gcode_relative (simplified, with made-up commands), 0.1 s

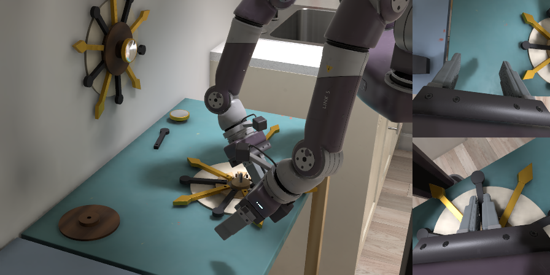R 319 81 856, -46 45 -76, 70 72 0, 11. L 409 314 927, 56 -33 -76, -50 -87 1, 70. Base. Camera 482 1223 1550, -2 -89 -45, -100 2 1

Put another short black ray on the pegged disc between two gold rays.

T1 G91 G1 X0.3 Y-0.2 Z-3.5 A0.0 B0.0 C0.0 S0.0
